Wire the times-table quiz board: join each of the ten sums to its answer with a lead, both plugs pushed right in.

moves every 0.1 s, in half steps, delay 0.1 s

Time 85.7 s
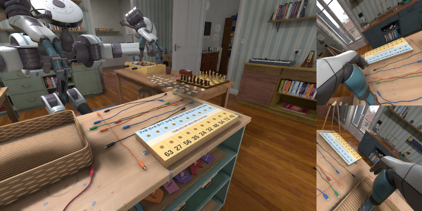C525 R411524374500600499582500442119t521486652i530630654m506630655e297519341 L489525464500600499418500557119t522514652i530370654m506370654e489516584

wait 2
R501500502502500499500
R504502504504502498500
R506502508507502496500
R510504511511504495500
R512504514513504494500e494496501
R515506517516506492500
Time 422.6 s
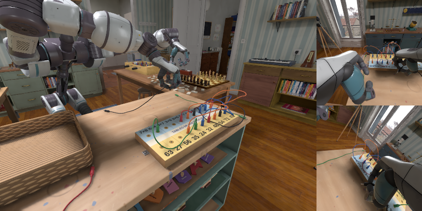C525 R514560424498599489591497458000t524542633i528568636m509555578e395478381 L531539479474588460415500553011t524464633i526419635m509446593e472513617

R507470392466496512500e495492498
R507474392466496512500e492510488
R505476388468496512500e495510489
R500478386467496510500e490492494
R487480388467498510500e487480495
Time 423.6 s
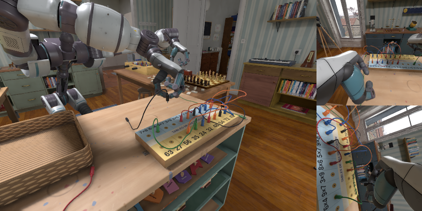C525 R504551369483575437594494467000t524542633i527568636m509555578e384477371 L531539479474588460415500553011t524464633i526419635m509446593e472513617

R425570461472498507500t501507497i501494497e471544459
R447592488482500504500t501508496i501493496
R472598507t502509496
R489592514t502510495i502492495
R495572512t500508497i501493497e519536502
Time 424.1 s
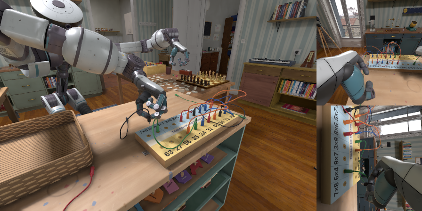C525 R490570363482564425595492470000t524542633i527568636m509555578e382489365 L531539479474588460415500553011t524464633i526419635m509446593e472513617

R498540505t501509496i502492496
R499514503t500508497i501493497
Rt501507497i501494497
Rt501506498
Ri501495497
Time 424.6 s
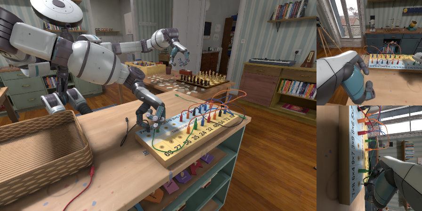C525 R490578364481564425595492469000t524542634i527568636m509555578e383492365 L531539479474588460415500553011t524464633i526419635m509446593e472512617

hold
hold
R500502500
R498506501499500498500
R498510501498500496500
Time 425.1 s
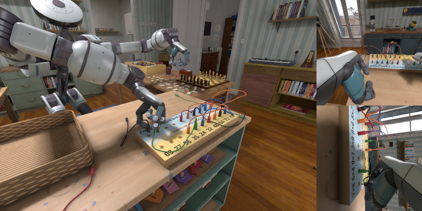C525 R490578364481564425595492469000t524542634i527568636m509555578e383492365 L531539479474588460415500553011t524464633i526419635m509446593e472512617

R498510501498500496500
R499510503
R501508506
R501506506
R500504504i501494497
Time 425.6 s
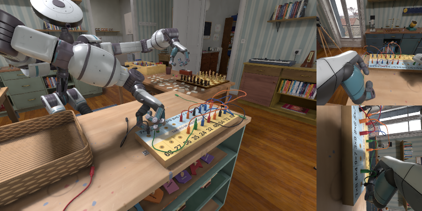C525 R490580364482564425595490469000t524542634i527568636m509555578e384493365 L531539479474588460415500553011t524464633i526419635m509446593e472512617

Rt501508497i501493497
Rt501508496i501492496
Rt502509495i502491495
Rt502510495i502490494
Rt502511495i502489494
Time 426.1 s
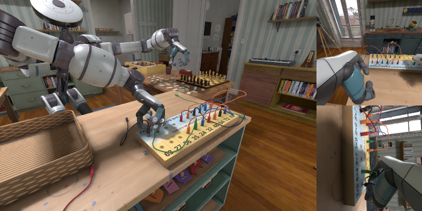C525 R490580365482564425595490469000t524543634i527568636m509555578e384494365 L531539479474588460415500553011t524464633i526419635m509446593e472512617

hold
hold
hold
hold
hold
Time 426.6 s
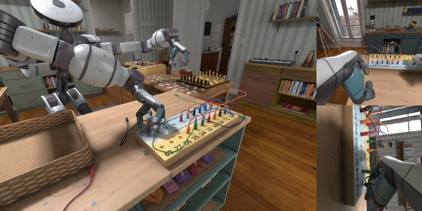C525 R490580365482564425595490469000t524543634i527568636m509555578e384494365 L531539479474588460415500553011t524464633i526419635m509446593e472512617

R500506500
R499510498
R499516498
R499518498
hold
hold
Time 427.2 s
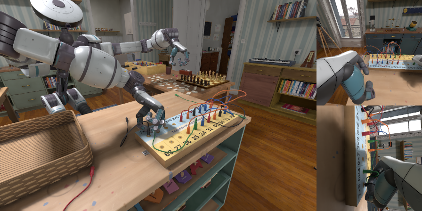C525 R490582365483564425595490469000t523543634i527568636m509555578e384495365 L531539479475588460415500553011t524464633i526419635m509446593e472512617

R499510498500500500500
hold
hold
hold
hold
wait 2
